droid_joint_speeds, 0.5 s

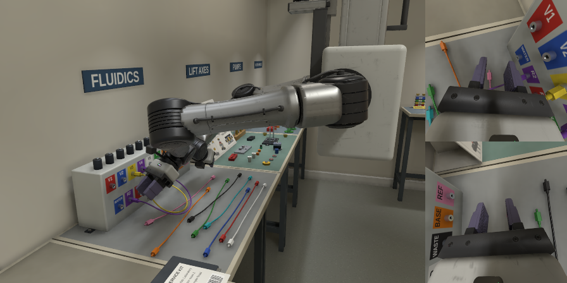R joints 81 17 -115 83 62 -113 -22, 539 -197 78, 7 -81 -58, -100 -6 -3, 36. L joints 85 24 -114 94 47 -105 -41, 571 216 109, 37 72 -59, 89 -46 0, 36. Torso joints 403. Base. Camera 52 976 494, 35 -90 -25, -93 -36 -2

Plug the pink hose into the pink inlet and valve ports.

[0.05, -0.07, -0.26, -0.05, 0.31, 0.16, 0.22, 0.62, -0.18, -0.09, -0.03, -0.22, -0.03, 0.03, 0.12, 0.62, -0.001, 0.000, 0.000, 0.000]
